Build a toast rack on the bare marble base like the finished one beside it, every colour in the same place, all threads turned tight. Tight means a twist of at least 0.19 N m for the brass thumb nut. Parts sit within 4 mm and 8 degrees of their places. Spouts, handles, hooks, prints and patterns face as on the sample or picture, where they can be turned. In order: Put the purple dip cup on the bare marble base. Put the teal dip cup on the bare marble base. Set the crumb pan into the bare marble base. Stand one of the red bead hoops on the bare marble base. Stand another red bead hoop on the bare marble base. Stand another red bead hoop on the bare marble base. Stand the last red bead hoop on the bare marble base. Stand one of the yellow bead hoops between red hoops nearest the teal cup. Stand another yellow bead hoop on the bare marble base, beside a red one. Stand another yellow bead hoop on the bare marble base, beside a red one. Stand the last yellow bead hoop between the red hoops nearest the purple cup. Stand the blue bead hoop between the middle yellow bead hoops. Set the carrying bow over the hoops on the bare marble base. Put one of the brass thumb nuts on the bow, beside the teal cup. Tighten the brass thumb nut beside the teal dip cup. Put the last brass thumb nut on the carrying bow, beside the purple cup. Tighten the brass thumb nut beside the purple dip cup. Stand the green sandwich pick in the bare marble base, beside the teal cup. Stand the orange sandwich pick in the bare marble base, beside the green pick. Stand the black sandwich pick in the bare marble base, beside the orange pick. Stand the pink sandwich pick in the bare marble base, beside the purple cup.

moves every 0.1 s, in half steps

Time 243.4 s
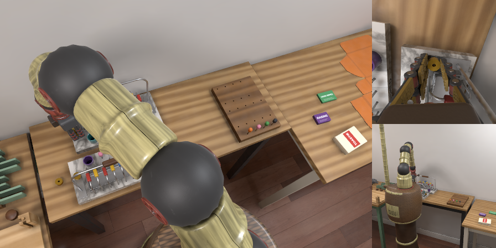C562 R420744362499600506452495588024e468592313

R503496497500626508500
R503496497501618507510
R503496497501578504506
R503496497500526503500
R504496499499460499500
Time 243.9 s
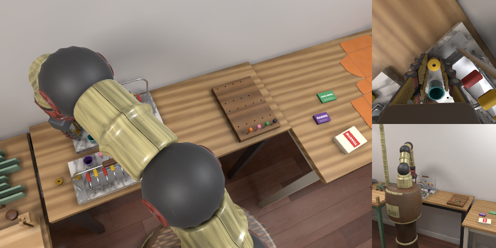C562 R420744361499600506528494596025e469592313

R503496500500408494500
R501496499502380493500
R501496499502376493500
R501496499500376494500
R501496499500384494484
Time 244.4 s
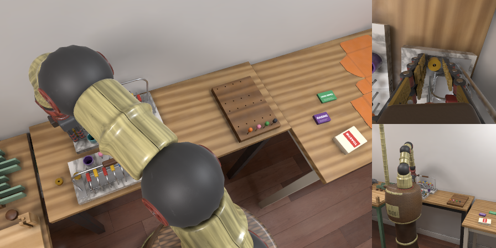C562 R420744362499600506436495577034e468591313

R504496499500424494500
R503496497500468497500
R504496496500492500500
hold
R504496496500500500492
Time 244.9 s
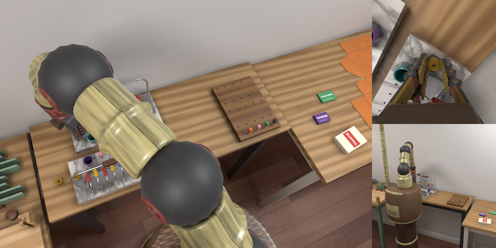C562 R420744362499600506413496550024e468591314

hold
R504496496500510500500
R504496496500550503504
R504496496500596506500
R504496496500620508500
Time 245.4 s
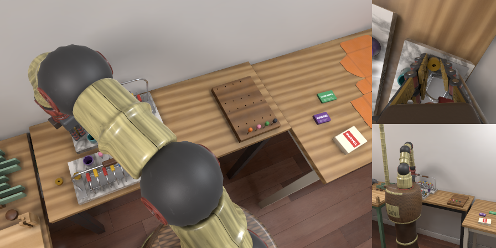C562 R420744362500600506434495575024e468592313

R504496496500626508500
R503496497500626508500
R503496497501618507510
R503496497500578506506
R501494499500526503500
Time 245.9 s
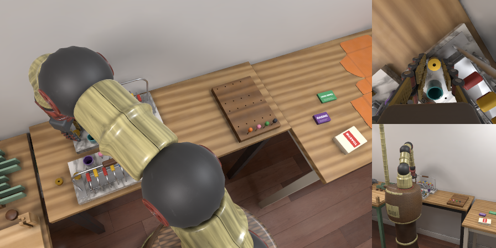C562 R420744361499600506527494596034e469592313

R503496500500460497500
R503496500500408494500
R501496499500382494500
R501496499500376494500
R503496497502376493500
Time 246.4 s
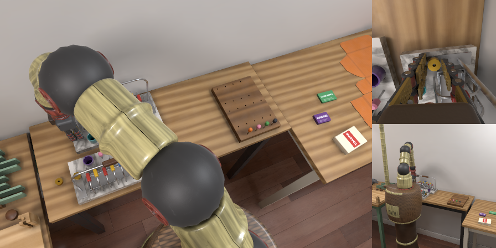C562 R420744362499600506455495589030e468592313

R504496499502384493488
R503496497502424496500
R503496497499474499500
R504498496500540503500
R504498496500594506500
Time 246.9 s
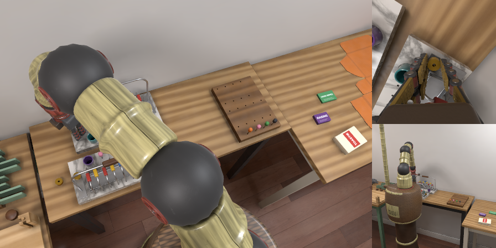C562 R420744362499600506421496561024e468591313

R504496496498620507492
R503496497498626507500
R503496497500626508500
R503496497501618507510
R503496497501576504506
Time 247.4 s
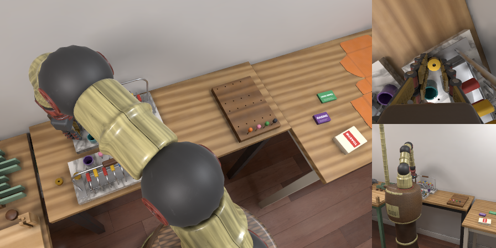C562 R420744362500600506516494599024e468592313

R503496497500524503500
R504496499500458500500
R504496499502408496500
R501494499502382493500
R501496499500376492500
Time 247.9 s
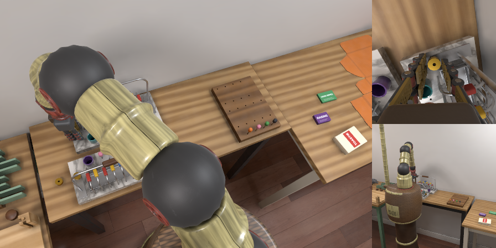C562 R421744361499600506476494597030e469591313

R501498499500376492500
R501498499500384494488
R501496499500424497500
R504494499500474500500
R506496497500540503500
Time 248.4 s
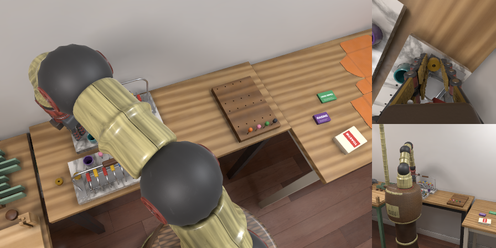C562 R420744362499600505415496552024e468591314

R506496497500594506500
R506496497500622506493
R504496496501626507500
R504494496500626508500
R504494496500618508510
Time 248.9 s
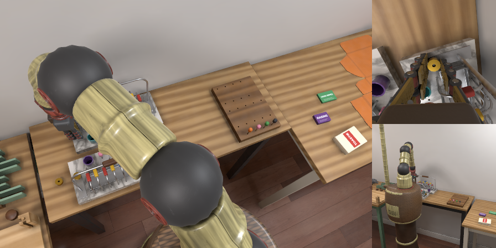C562 R420744362499600506494494600024e468592313

R504494499500580506506
R504494499501528501500
R503494497500462497500
R501496499500408494500
R501498499500382494500
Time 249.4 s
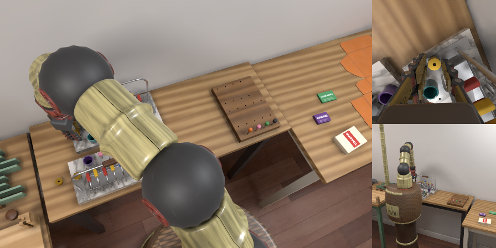C562 R421744361499600506497494600030e468592313

R503498500502376493500
R503496497502376493500
R503496497500384494488
R503496497500424497500
R504496499499476499500
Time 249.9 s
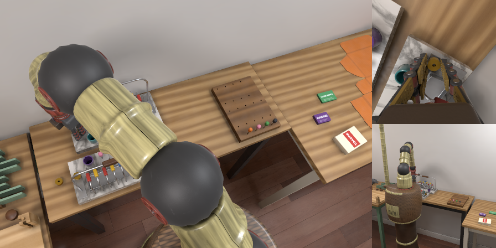C562 R420744362499600506416496553025e468591314

R504496496500542503500
R504496496500594506500
R504496496500620506492
R504496496498626507500
R503496497500626508500
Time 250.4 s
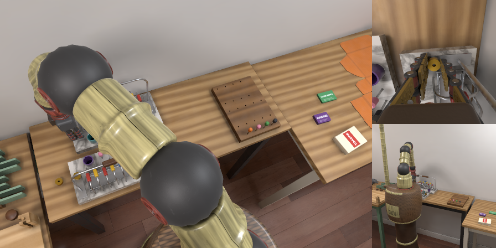C562 R420744362499600506473494596024e468592313

R503496497501618507510
R503496497501578504506
R503496497500526503500
R504496499499458499500
R504496499500406494500
